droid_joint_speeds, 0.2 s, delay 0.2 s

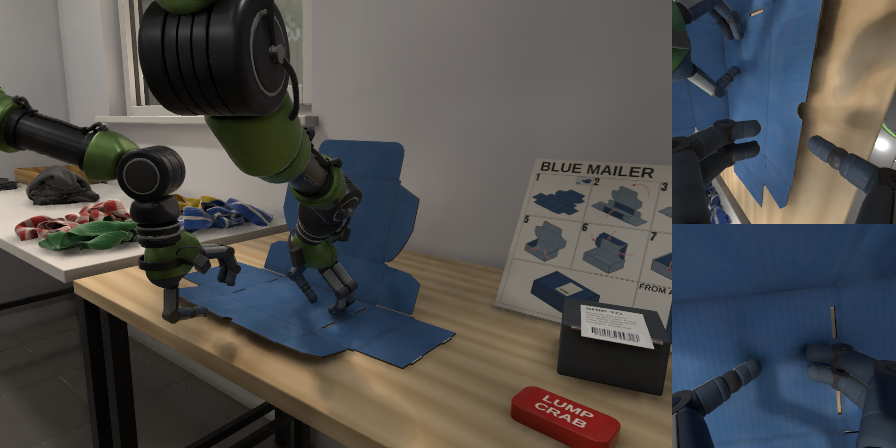R joints -23 2 67 41 -47 87, 465 -22 6, 25 -4 -97, -4 -100 3, 43, tips 0 -30 130, 12 29 131, -12 30 131. L joints -51 -24 96 -2 -70 50, 300 69 45, 67 -2 -74, -74 2 -67, 46, tips 0 32 129, 12 -30 131, -12 -31 130. Torso joints 796. Base. Camera -135 -561 330, 74 64 -21, 65 -76 1

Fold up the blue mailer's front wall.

[0.05, 0.01, 0.10, 0.03, -0.12, 0.02, 0.32, 0.000, 0.007, 0.005, 0.000, 0.025, 0.007, 0.000, 0.022, 0.009, 0.00, 0.00, 0.00, 0.00, 0.00, -0.01, 0.64, 0.000, 0.000, 0.000, 0.000, 0.000, 0.000, 0.000, 0.000, 0.000, 0.000, 0.000, 0.000, 0.00]
